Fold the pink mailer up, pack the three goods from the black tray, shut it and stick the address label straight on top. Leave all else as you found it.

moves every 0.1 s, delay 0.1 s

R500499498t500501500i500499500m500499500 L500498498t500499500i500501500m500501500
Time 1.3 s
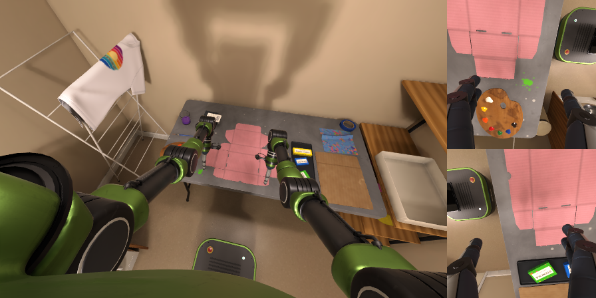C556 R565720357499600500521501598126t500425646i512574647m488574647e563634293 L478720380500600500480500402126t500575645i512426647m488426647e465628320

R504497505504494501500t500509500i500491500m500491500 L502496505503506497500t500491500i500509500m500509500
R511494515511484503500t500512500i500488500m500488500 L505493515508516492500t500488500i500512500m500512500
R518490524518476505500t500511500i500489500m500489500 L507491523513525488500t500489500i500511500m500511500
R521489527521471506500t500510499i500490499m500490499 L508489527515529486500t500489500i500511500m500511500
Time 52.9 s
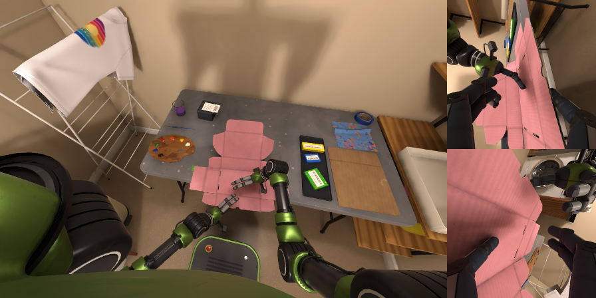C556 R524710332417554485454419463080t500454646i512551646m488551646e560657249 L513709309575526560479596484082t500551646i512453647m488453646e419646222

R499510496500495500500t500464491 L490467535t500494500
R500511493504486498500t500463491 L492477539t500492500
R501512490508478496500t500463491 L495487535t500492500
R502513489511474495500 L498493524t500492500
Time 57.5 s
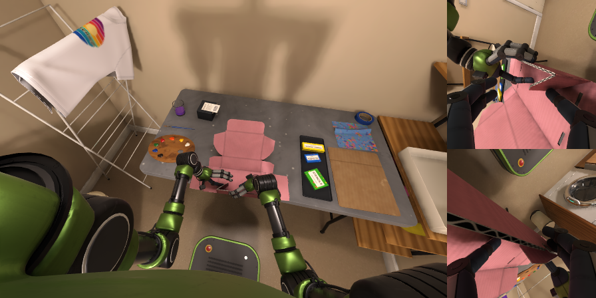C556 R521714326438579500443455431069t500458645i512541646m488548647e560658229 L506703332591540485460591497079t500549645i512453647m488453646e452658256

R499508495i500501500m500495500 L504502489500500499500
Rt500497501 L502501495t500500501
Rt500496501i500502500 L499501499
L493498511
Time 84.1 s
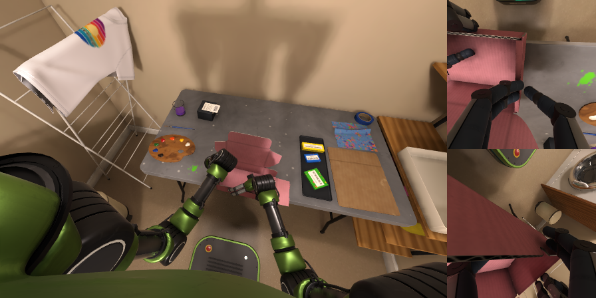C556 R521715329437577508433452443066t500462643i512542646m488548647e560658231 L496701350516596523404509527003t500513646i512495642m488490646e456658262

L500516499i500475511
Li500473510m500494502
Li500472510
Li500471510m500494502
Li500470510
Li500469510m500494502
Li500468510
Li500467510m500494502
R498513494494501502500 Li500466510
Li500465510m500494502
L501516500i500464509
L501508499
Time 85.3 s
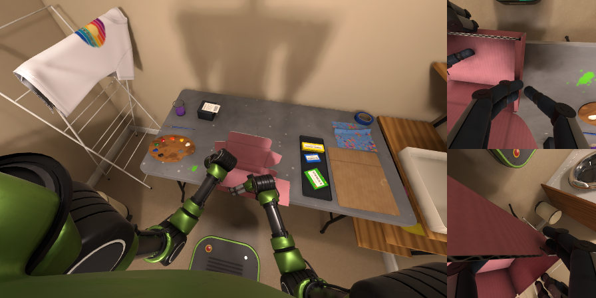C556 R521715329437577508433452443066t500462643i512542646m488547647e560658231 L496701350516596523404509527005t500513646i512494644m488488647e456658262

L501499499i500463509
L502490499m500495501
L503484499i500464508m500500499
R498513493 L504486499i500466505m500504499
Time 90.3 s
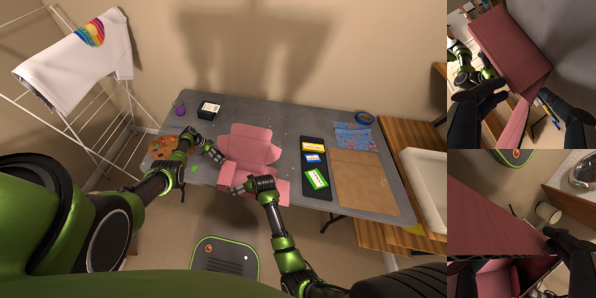C556 R521715328437577508433451444065t500463643i512542646m488548646e560658229 L502706368577527442521575563053t500538645i512467647m488471647e453637313

L498498494499496494500
L498499495499497495500t500494499i500503500m500503500
Li500504500
L500500497t500496500m500503500
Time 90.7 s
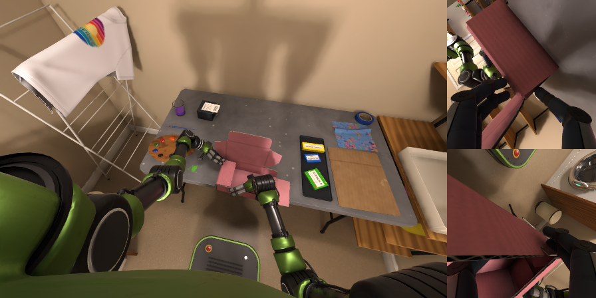C556 R521715328437577508433451444065t500463643i512542646m488548646e560658229 L502705366582521446524573564041t500530645i512469646m488475646e452640309

L500500498t500495500i500504500
Lt500494499i500505499m500503499
Lt500493499i500506499m500504499
Lt500493499i500508499m500504500
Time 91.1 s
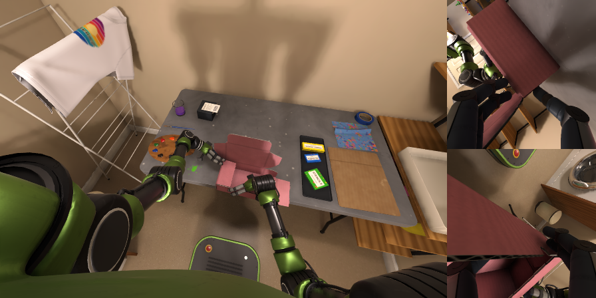C556 R521715328437577508433451444065t500463643i512542646m488548646e560658229 L502705366582520446524573564036t500527645i512470646m488478645e452641308

Lt500493499i500509499m500504500
Lt500493498i500511498m500505499
Lt500493498i500509499m500505499
Lt500493498i500510498m500505499
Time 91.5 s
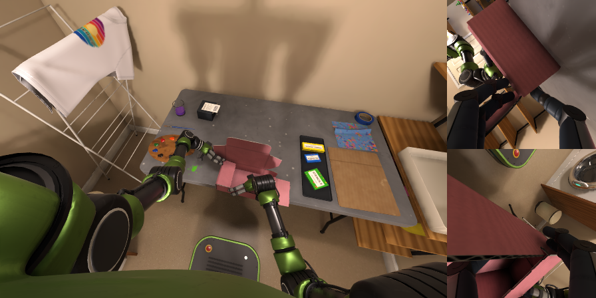C556 R521715328437577508433451444065t500463643i512542646m488548646e560658229 L502705366582520446524573564028t500522644i512472646m488483645e452641308

L500501500t500496499i500507499m500501500
L501501501499500500500t500498500i500505499m500497501
L501501502499499500500t500500501i500504499m500496501
L502501502500497500500i500503500m500496501
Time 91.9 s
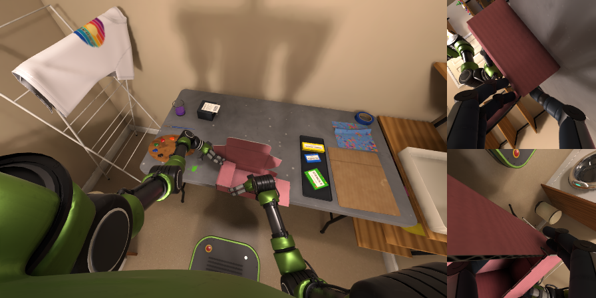C556 R521715328437577508433451444065t500463643i512542646m488548646e560658229 L502705366582519446524574563028t500522644i512471646m488483645e452640309

L501501500502494500500t500501501m500498501
L501501497505489500500i500503500
L502501494508486500500t500502500m500499500
L503501493511485502500i500503500m500499500
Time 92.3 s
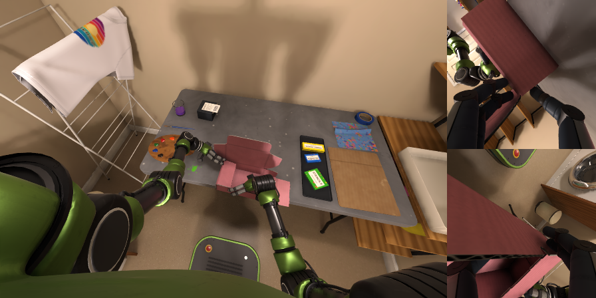C556 R521715328437578508433451444065t500463643i512542646m488548646e560658229 L502705366586521453519572567031t500522645i512470647m488480646e451643305

L503502493511487502500
L503502494508491502500
hold
hold
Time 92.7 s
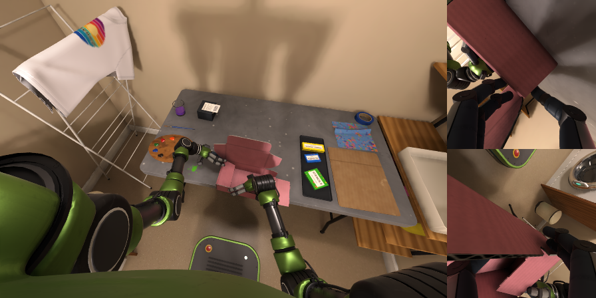C556 R521715328437577508433452444065t500463643i512542646m488548646e560658230 L503705366590527467509565576033t500524645i512468647m488480646e451651289

hold
L500502499
L500502499501500500500m500499500
Li500504499
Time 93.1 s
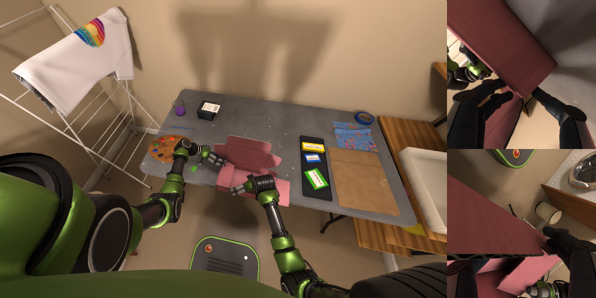C556 R521715328437577508433452444065t500463643i512542646m488548647e560658230 L503705365591527468507564576034t500524645i512468647m488480646e451652288

L500502497506500502500i500502500
L500502495512500503500t500501500i500499500
L500503495512500504500t500502500i500498500m500499500
L500501497508499502500
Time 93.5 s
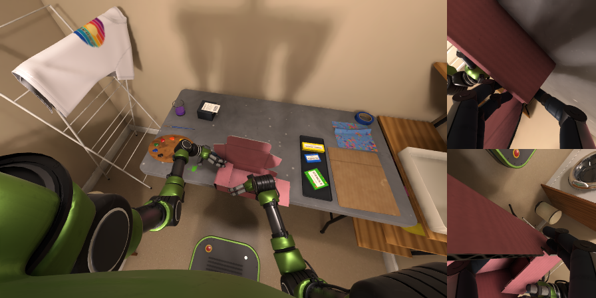C556 R521715328437577508433451444065t500463643i512542646m488549646e560658229 L503706364590532471506558581035t500525645i512467647m488479646e451653285

L498503499500490503500m500499500
L495504501495479506500
L493505500490469510500i500501500
L492503499488465513500
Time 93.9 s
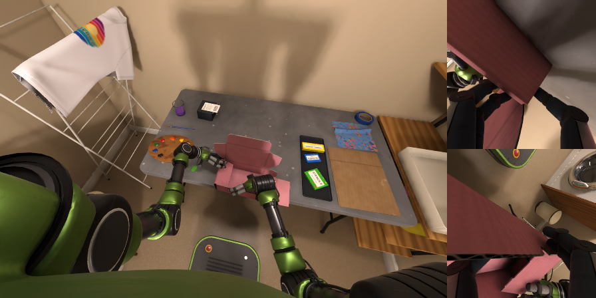C556 R521715328437577508433451444065t500463643i512542646m488549646e560658229 L502707365592536483492559581040t500527645i512463647m488478646e452655278

L493502494486471511500i500504500
L493502490484481507500i500505500
L496504486480492505500t500499500i500502499m500499500
L499505485477499507500t500494499i500503499m500503500
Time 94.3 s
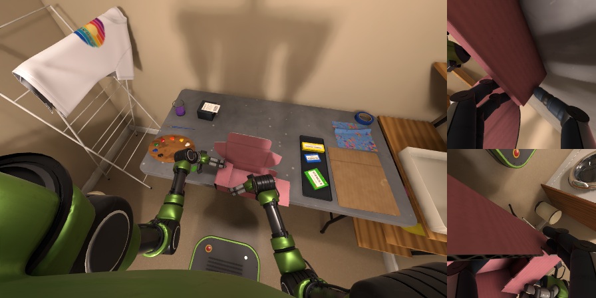C556 R521715328437577508433451444065t500463643i512542646m488549647e560658230 L500708363589546504462568562040t500528645i512464647m488478646e452657266

L503506487478496513500t500493498i500504499m500505499
L506509488480489521500
L509511488486486529500t500496499m500505499
L511512490492487534500i500502500
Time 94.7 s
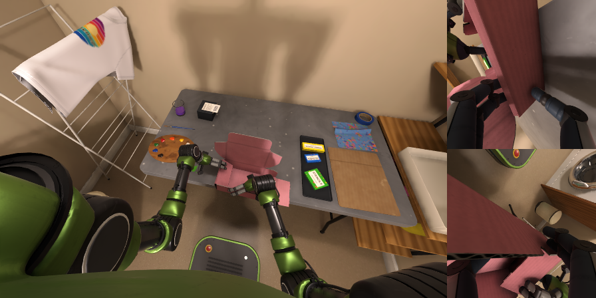C556 R521715328437578508433452444065t500463643i512542646m488549646e560658229 L500710359580560497446574541035t500524644i512467646m488476647e453657268

L508508495497492528500t500501501m500505499
L506504498i500499500m500503499
L503502499t500502501i500498500
Lm500501500
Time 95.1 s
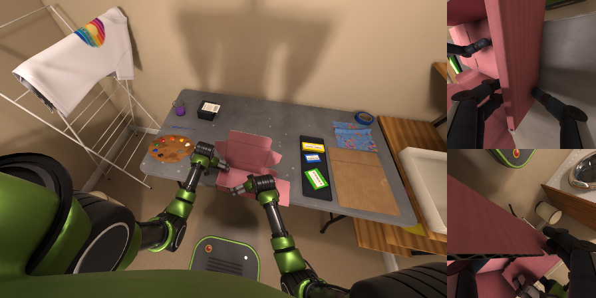C556 R521715328437577508433452444065t500463643i512542646m488549647e560658230 L502713357560580501424556531035t500525645i512468646m488478646e456657269

L501501500500500500500t500501501i500498500
hold
hold
Li500499500m500501500
L501502499500500502500t500494499i500503500m500505499
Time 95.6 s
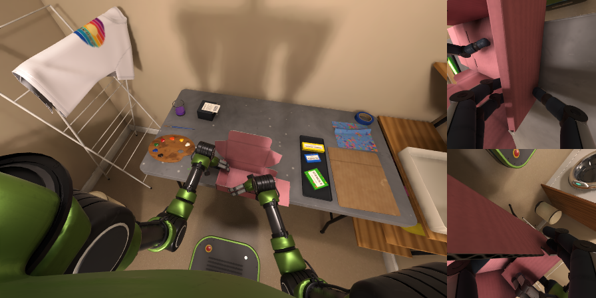C556 R521715328437577508433452444065t500463643i512542646m488549647e560658230 L502713357559581501423556531038t500527646i512466646m488478646e456657269

L501503499499499509500t500490497i500507499m500508498
L504506498501497520500t500489497i500508499m500510497
L510512497504494536500t500489497i500507499m500510497
L513513497508493542500t500490497i500506499m500510497
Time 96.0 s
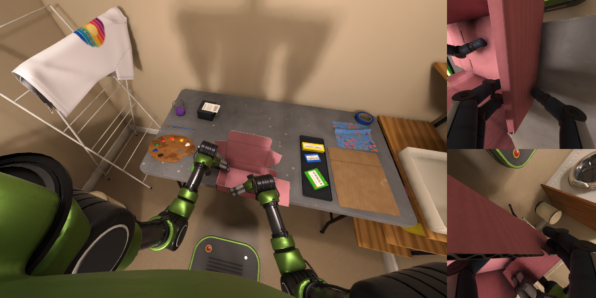C556 R521715328437578508433452444065t500463643i512542646m488549646e560658230 L502714357552586501418549530030t500523644i512471646m488481646e458656271

L511511498507495533500t500491498i500505499
L507508498504497518500t500490497m500509498
L504506499501499506500t500488497i500503500
Lt500487496i500503500
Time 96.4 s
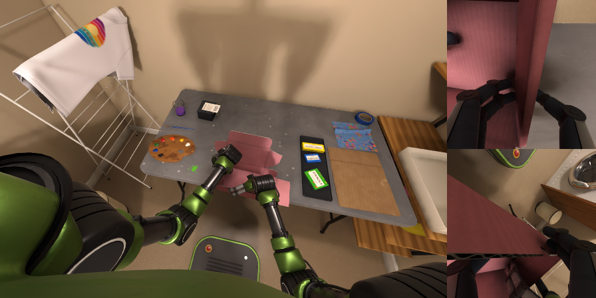C556 R521715329437578508433452444065t500463643i512542646m488548646e560658230 L503717358515598511404511527024t500522644i512477645m488485644e465655275

Lt500486496
hold
Lt500490497i500498500m500504499
L503505499
L501505499499501497500t500483494i500503499m500510497
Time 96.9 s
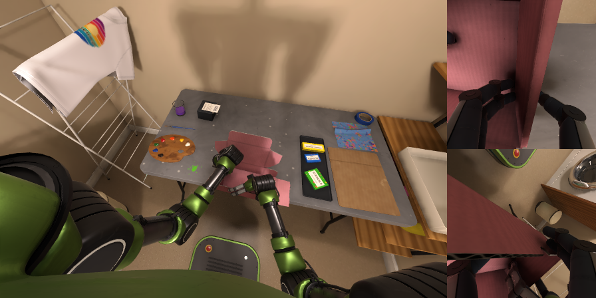C556 R521715329437578508433452444066t500463643i512542646m488548646e560658230 L504717358513598511404510526022t500521644i512479645m488485644e466655275

L498505500498501495500t500482494i500505499
L497504500498501494500t500482493i500506498m500511496
L497504500498501494500t500483494m500512496
L498503500i500503499m500514495
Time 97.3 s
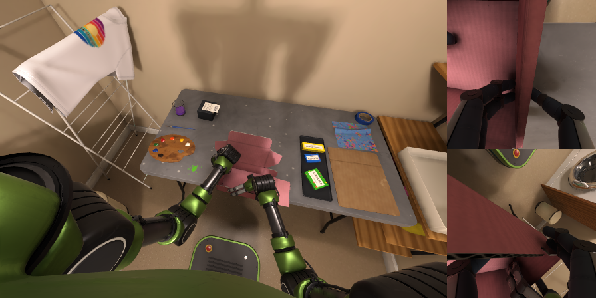C556 R521715328437577508433452444065t500463643i512542646m488548646e560658230 L502717358518598510405514527017t500517642i512482644m488485645e464655275

L498502500t500483494i500506498m500518494
L499502500t500483494i500508498m500520493
L499502500t500483494m500521492
Lt500482493i500510497m500523491
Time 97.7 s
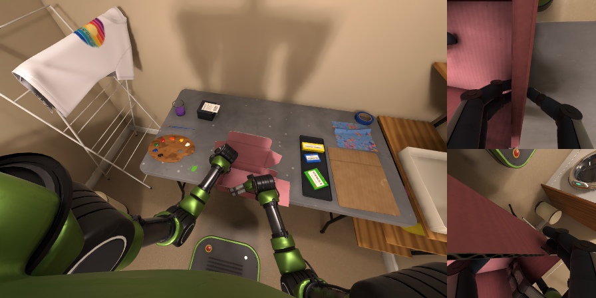C556 R521715328437577508433451444065t500463643i512542646m488549647e560658230 L501717358520597509405517528014t500515642i512483644m488484645e463655274

Lt500481492i500511496m500524490
hold
Lt500480491i500512496m500525489
hold
Lt500479490i500513495m500526488
hold
